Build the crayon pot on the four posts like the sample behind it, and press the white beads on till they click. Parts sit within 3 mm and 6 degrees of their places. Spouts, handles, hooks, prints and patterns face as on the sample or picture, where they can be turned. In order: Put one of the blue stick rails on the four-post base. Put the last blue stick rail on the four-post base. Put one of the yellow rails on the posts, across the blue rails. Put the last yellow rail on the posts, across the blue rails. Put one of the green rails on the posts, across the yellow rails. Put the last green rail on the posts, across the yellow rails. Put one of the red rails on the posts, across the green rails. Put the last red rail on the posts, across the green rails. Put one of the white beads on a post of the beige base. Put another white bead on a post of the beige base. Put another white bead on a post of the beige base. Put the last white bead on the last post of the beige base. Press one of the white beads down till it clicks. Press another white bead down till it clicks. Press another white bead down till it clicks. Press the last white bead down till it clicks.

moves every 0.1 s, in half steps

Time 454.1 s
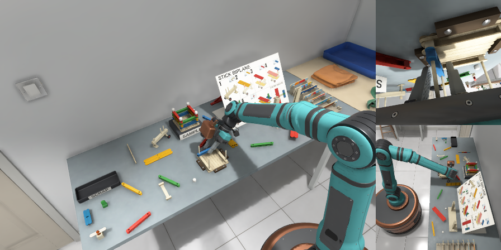C543 R505718438438572467547500412028

R501442498
R500426500500502500500
R501422512502514501500
R503432524502528501507
R504448539503540504500
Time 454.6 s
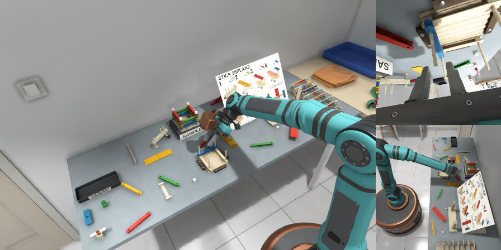C543 R505706440436572472540500408035

R505466546503550504500
R505478550504554505500
R506486553504556505500
R508490554506558506500
R509492555506558506500
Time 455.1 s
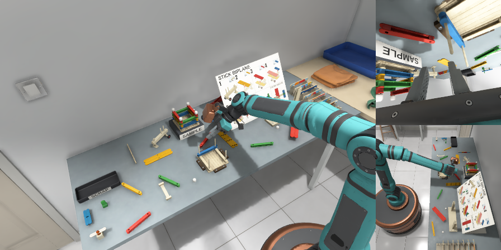C543 R506703450429570498506503400035

R510494553505558503500
R510496553505558503500
R512498554506558501500
R512498554508558502500
R512496554508558502500
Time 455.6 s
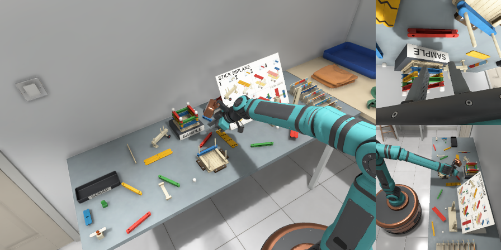C543 R508702460432569526469506405035

R514498555508558502500
R514500555506558501500
R517500554506556501500
R514502550506552501500
R513502548506548501500
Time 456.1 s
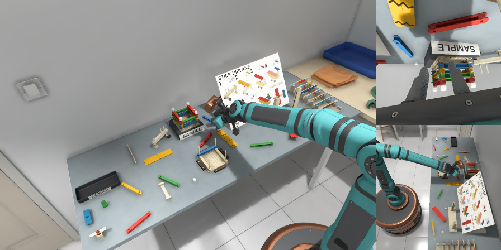C543 R511703471446567551437508423035

R513504543504544500500
R511504540504542500500
R511506540504538500500
R509506539504536500500
R508510540504536500500
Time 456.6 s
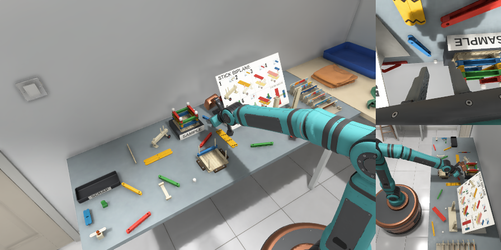C543 R513705479461566565419510442035

R509514543505536498500
R511518549505538498500
R509532559505538498500
R506544569504536500500
R502552564504528500500
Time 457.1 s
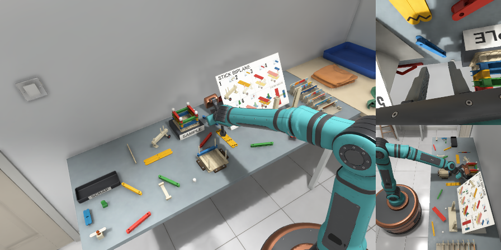C543 R514711489478564573408512462035

R498546551
R498528529
R500514513
R501504503500502500500
hold
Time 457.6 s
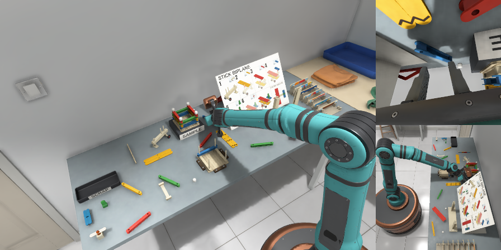C543 R514716495482564575406512467035

hold
hold
R500502504
R497510510
R494522520
R494530524
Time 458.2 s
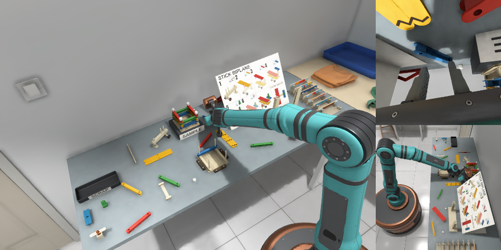C543 R514718496483564575406512468035

R495530522
R498524517
R500516509
R500508504
hold
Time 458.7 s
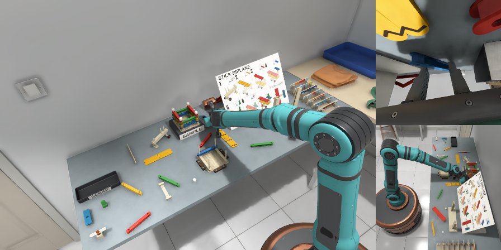C543 R513723499482564575406512468035

hold
hold
R501496498500500500465
hold
hold
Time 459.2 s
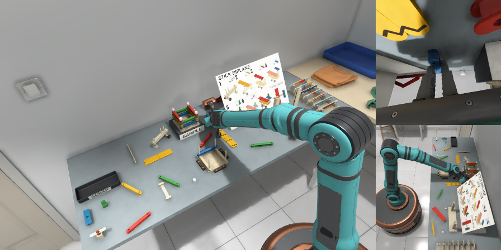C543 R513723500482564575406512468011

hold
R501496498
R499484497
R501468494500498500500
R502442479502492501500
R507420461502482501500
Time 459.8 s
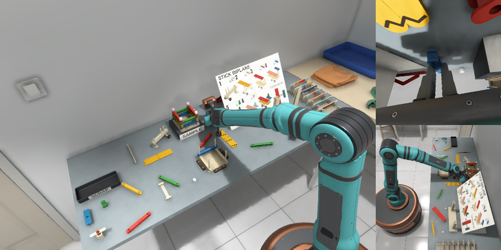C543 R513720499482564575406512467011

R510418442502474501500
R512426430500468500500
R512442425500466500500
R512452427500466500500
R511458429500468500500
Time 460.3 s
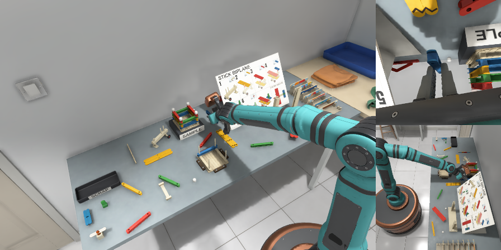C543 R515707487468564570414512450011

R512462430500468500500
R513464428500468500500
R512464425500466500500
R513462421500464500500
R512460413500460500500
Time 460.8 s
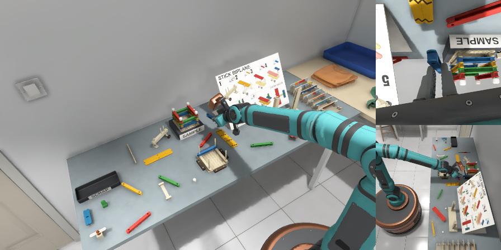C543 R517700474454564562426512433011

R512458405500454500500
R512456400499450502500
R510458399499446502500
R508464400499446502500
R506468404500446500500
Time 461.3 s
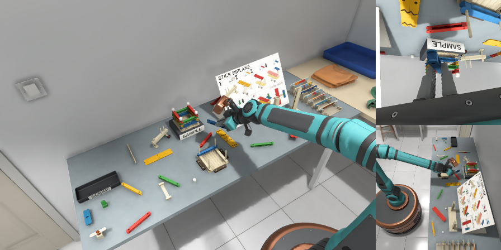C543 R519693456438564545450512414011

R503474409500446500500
R501478412500446500500
R498486418500446500500
R496490421499446502500
R494496426497446501500
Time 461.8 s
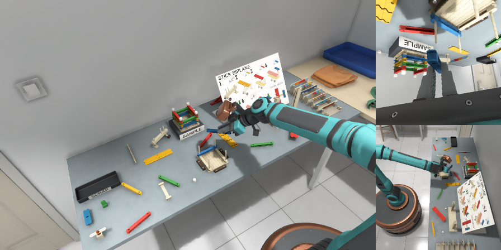C543 R519689440426563522482513402011

R492500430498446499500
R489504435498446499500
R488508437498446499500
R487512439498446499500
R487516439498446499500
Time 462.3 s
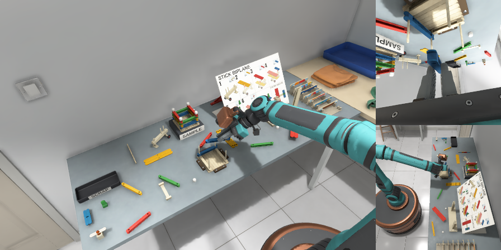C543 R517690427423563495516512402011

R488526442498448499500
R491538443498450499500
R494546456500460500500
R497548471
R499536486
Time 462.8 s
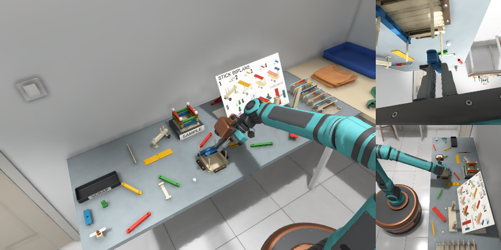C543 R515697418428563473544512411011

hold
hold
R501502498
hold
hold
R503498499496498498500
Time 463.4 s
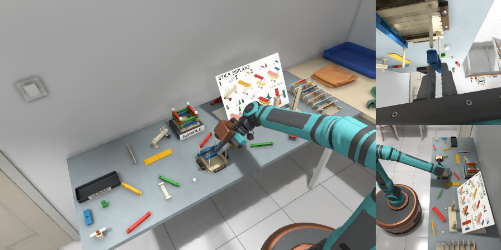C543 R515700418428563471546512412011

R504498500495498497500
R506498501493498496500
R506500501493498496500
hold
hold
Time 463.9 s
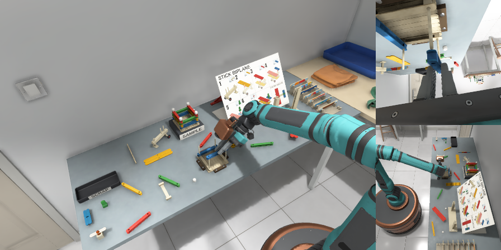C543 R516700418430564468547508412011

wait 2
R501498498
R501500498
R501504498
R501508498
R501510498
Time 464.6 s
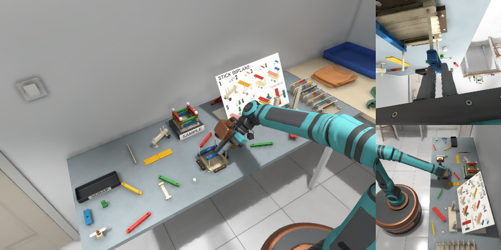C543 R516701418430564468547507412011

R501512498
hold
hold
hold
hold
R501504498498500499509
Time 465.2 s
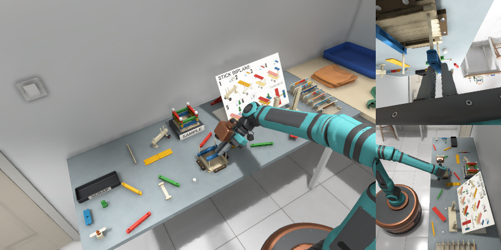C543 R516703418430564468547507412011

R501510498495500497500
R501518498493500496500
R501522498491500495500
R501526498491500495500
R501528498493500496500
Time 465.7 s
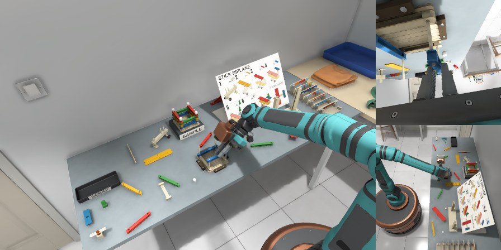C543 R516706418431564465547503412012

R501532498495500497500
R501538498
R501546498
R501552498
R501544498
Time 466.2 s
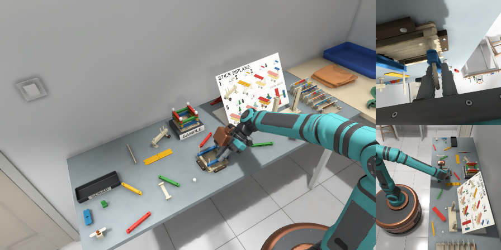C543 R516714418432564463547500412012

R501530498
R501516498
hold
hold
hold
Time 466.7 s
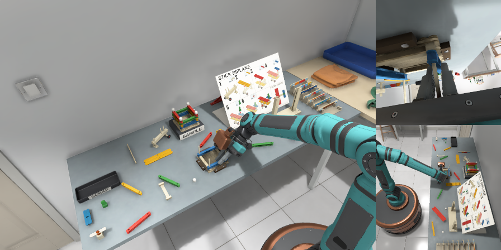C543 R516718418432564463547500412012

R501498498501500498516
hold
hold
R501498498500500500500
hold
hold
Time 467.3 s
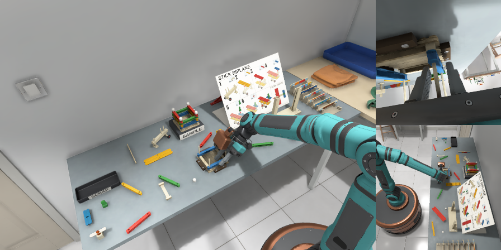C543 R516718418432564464547500412028

R501484498
R499468497
R494438494500502500500
R484414492500506500500
R455402483500514500500
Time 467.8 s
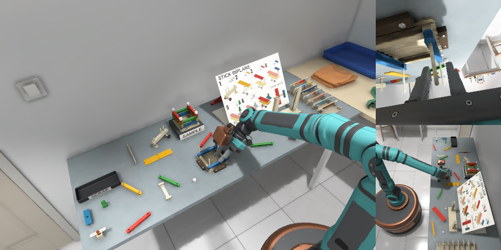C543 R515710418432564464546500411028

R424406473502524501500
R390428460500534500500
R369450453502542501500
R359474450500546500500
R354490447501548503500
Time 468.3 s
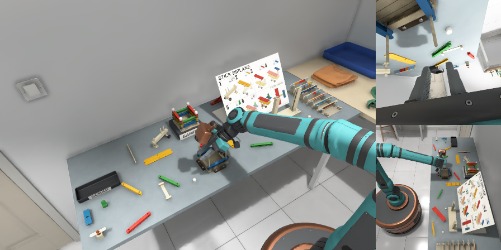C543 R493698411426565481525500403028

R353502449501548503500
R354508447501550503500
R354510447501550503500
R355512448502548501500
R361512451502546501500
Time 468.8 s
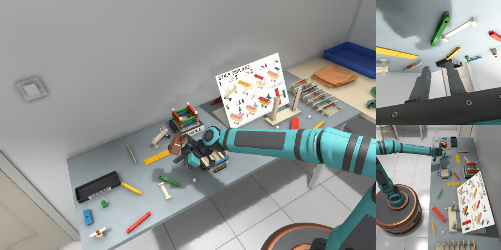C543 R466700402424565505493500400028

R369512453502544501500
R385510457501538503500
R402508464501532503500
R418506468501526503500
R426504472501524503500
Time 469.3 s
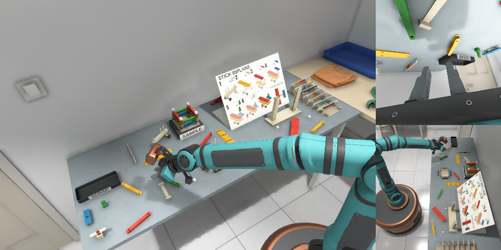C543 R445703395427565522471500404028

R430506474499524502500
R429510476499524502500
R428516478499524502500
R427520480501522503500
R428532482502522501500
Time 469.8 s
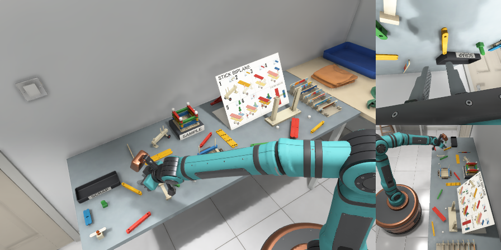C543 R432706391431565533457500410028

R427550488502520501500
R438560497
R453558503
R475542505499504502500
hold
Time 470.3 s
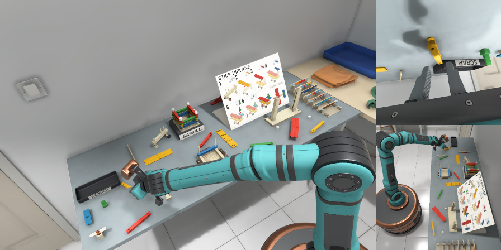C543 R421716390434565538450500413028

hold
R502500501
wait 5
R504496502
hold
hold
hold
R502498501
R498504504
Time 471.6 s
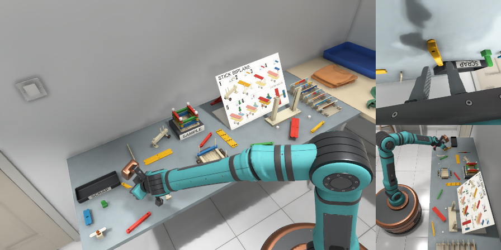C543 R421717391434565538450500414028

R493510505
R486522509
R480530512
R483530511
R485526510
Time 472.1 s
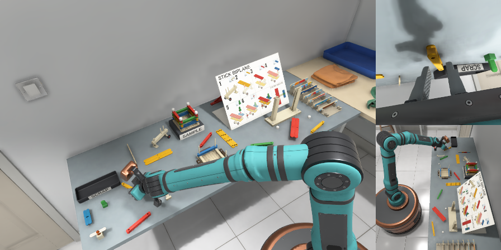C543 R418721392434565538450500414028

hold
hold
hold
hold
R502498501500500500472
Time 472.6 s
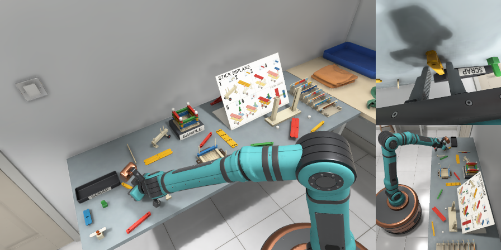C543 R417723393434565538450500414028

hold
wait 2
R503496499
R508488498
R515474492
R532450487
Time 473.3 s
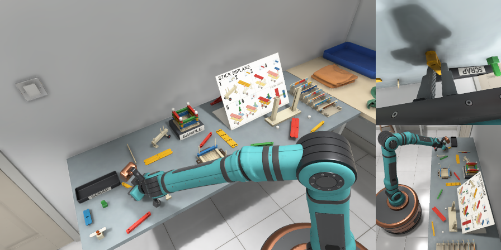C543 R418722393434565538450500414011

R549428485500502500500
R574414494500508500500
R598414507500514500500
R617424526500520500500
R630436541500524500500
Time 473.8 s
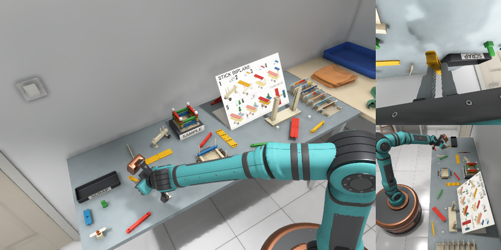C543 R431709392436565542445500416011

R637450552500526500500
R638460560500528500500
R641466563500530500500
R641470568500530500500
R641472568501530498500
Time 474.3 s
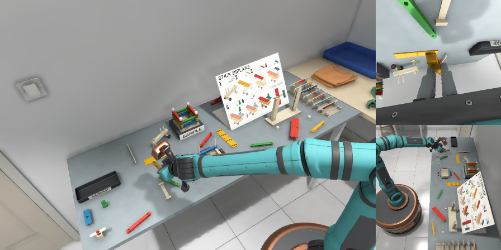C543 R457701403444564552431499427011

R641472568501530498500
R641472568501532498500
R641472568500532500500
R640476565500532500500
R636482563500530500500
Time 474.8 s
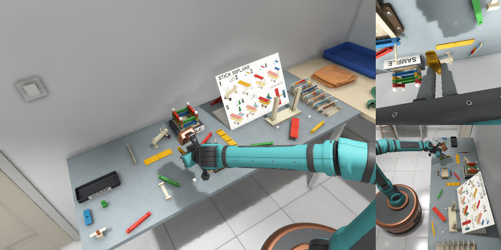C543 R483696415455565562419499442011

R618498556503526499500
R594514545501520498500
R562530528501514498500
R535534516
R515526506
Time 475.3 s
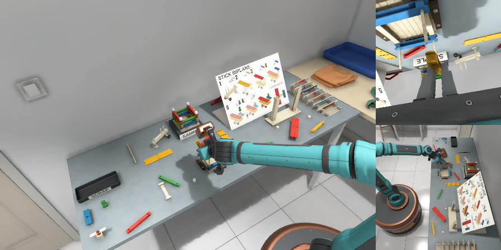C543 R500699423464565567412500453011

R506514501
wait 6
R501498498
hold
hold
R499500497
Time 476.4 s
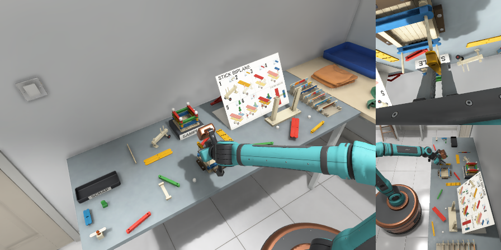C543 R501701423464565567412500453011

R500502496
R500506496
R501508498
R501512498
R501512498
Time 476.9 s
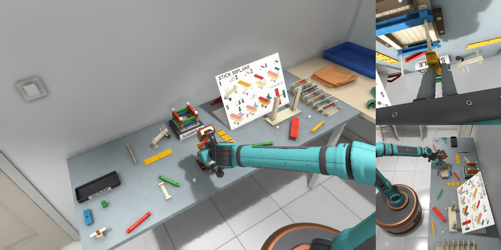C543 R500703423464565567412500453011

R501510498
hold
hold
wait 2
R503510499
R503524499
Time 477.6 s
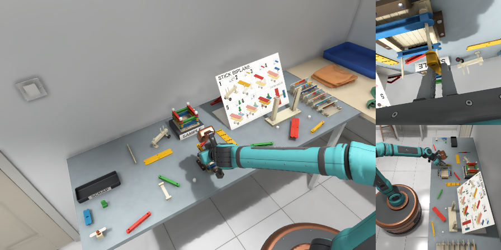C543 R500704423464565567412500453011

R503538499
R500544500
R501544498
R501544498
R501534498
